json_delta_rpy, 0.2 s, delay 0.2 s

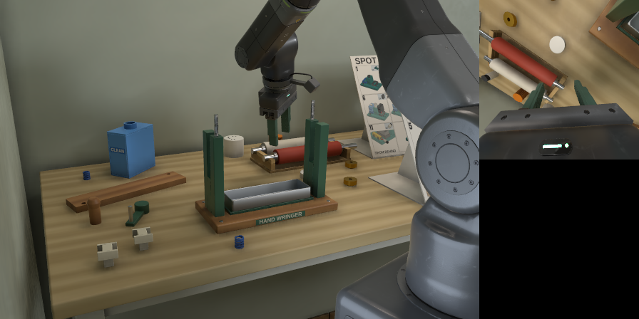R 637 -223 928, 14 -21 -97, -35 90 -25, 60. Base. Camera -160 549 1230, 74 -60 -32, -63 -78 0

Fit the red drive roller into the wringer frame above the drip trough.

{"arm": {"position": {"x": -2.9, "y": -32.9, "z": 0.1}, "rotation": {"roll": -5.4, "pitch": 3.6, "yaw": 16.4}}}
